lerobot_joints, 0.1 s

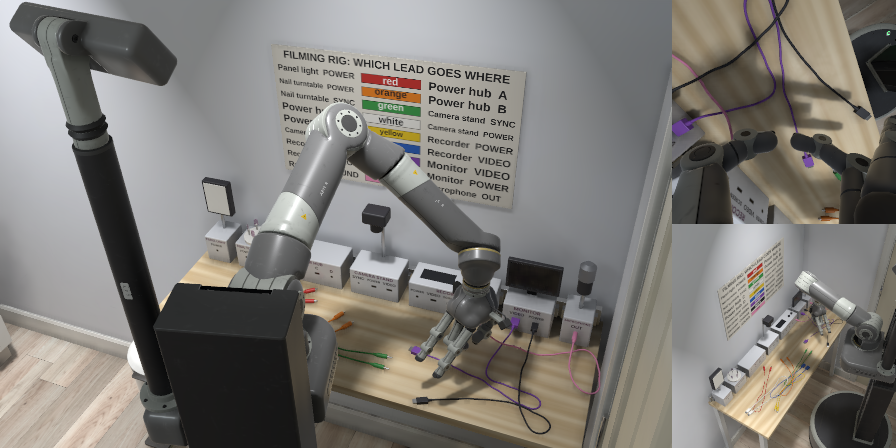R joints 8 65 -50 110 -91 -56 -41, 393 -366 85, 1 2 -100, -69 73 1, 15, tips 0 -20 158, 30 125 157, 0 18 160, -30 125 157. Torso joints 856. Base. Camera -809 -318 1312, 79 17 -59, 16 -99 -6
{"j1.pos": 7.6, "j2.pos": 64.7, "j3.pos": -50.3, "j4.pos": 110.3, "j5.pos": -90.9, "j6.pos": -55.5, "j7.pos": -41.1, "grip.pos": 10, "thumb_x.pos": 0.0, "thumb_y.pos": -20.2, "thumb_z.pos": 157.5, "index_x.pos": 30.3, "index_y.pos": 124.9, "index_z.pos": 156.8, "middle_x.pos": 0.0, "middle_y.pos": 18.1, "middle_z.pos": 159.6, "ring_x.pos": -30.3, "ring_y.pos": 125.2, "ring_z.pos": 156.5, "t1.pos": 856.4, "forward.pos": 0.0, "left.pos": 0.0, "turn_left.pos": 0.0}

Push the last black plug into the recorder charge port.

{"j1.pos": 9.5, "j2.pos": 64.2, "j3.pos": -50.3, "j4.pos": 113.9, "j5.pos": -89.6, "j6.pos": -56.1, "j7.pos": -64.1, "grip.pos": 10, "thumb_x.pos": 0.0, "thumb_y.pos": -20.5, "thumb_z.pos": 157.7, "index_x.pos": 30.3, "index_y.pos": 125.0, "index_z.pos": 157.1, "middle_x.pos": 0.0, "middle_y.pos": 18.5, "middle_z.pos": 159.9, "ring_x.pos": -30.3, "ring_y.pos": 124.3, "ring_z.pos": 157.5, "t1.pos": 856.8, "forward.pos": 0.0, "left.pos": 0.0, "turn_left.pos": 0.0}
